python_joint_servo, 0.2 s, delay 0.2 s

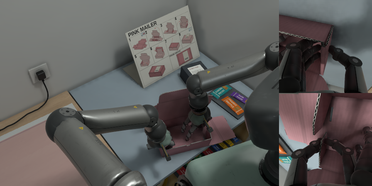R joints 90 21 -121 95 -73 -10 69, 509 -192 36, 6 -26 -96, -8 96 -26, 0, tips 0 -12 145, 23 85 141, 0 3 144, -23 80 144. L joints 84 25 -114 110 -48 -25 74, 478 17 43, 25 -26 -93, 8 97 -24, 14, tips 0 14 143, 23 -18 147, 0 -17 147, -23 -17 146. Torso joints 779. Base. Camera -78 323 1059, 63 -23 -74, -35 -94 0
right.servo_j([1.578, 0.373, -2.104, 1.653, -1.277, -0.171, 1.204])
right.gripper.move(0.000)
right.move_thumb(0.000, -0.012, 0.145)
right.move_index(0.023, 0.085, 0.141)
right.move_middle(0.000, 0.003, 0.144)
right.move_ring(-0.023, 0.080, 0.144)
left.servo_j([1.468, 0.443, -1.984, 1.912, -0.843, -0.442, 1.285])
left.gripper.move(0.014)
left.move_thumb(0.000, 0.014, 0.143)
left.move_index(0.023, -0.018, 0.147)
left.move_middle(0.000, -0.017, 0.147)
left.move_ring(-0.023, -0.017, 0.146)
torso.move(0.779)
base.move(0.000, 0.000, 0.000)

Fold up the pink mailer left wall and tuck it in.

right.servo_j([1.561, 0.336, -2.123, 1.621, -1.294, -0.170, 1.203])
right.move_thumb(0.000, 0.014, 0.131)
right.move_index(0.023, 0.079, 0.144)
right.move_middle(0.000, -0.030, 0.122)
right.move_ring(-0.023, 0.078, 0.145)
left.servo_j([1.429, 0.599, -1.990, 1.947, -0.616, -0.371, 1.111])
left.gripper.move(0.000)
left.move_thumb(0.000, -0.002, 0.137)
left.move_index(0.023, -0.005, 0.142)
left.move_middle(0.000, -0.005, 0.142)
left.move_ring(-0.023, -0.004, 0.141)
torso.move(0.778)
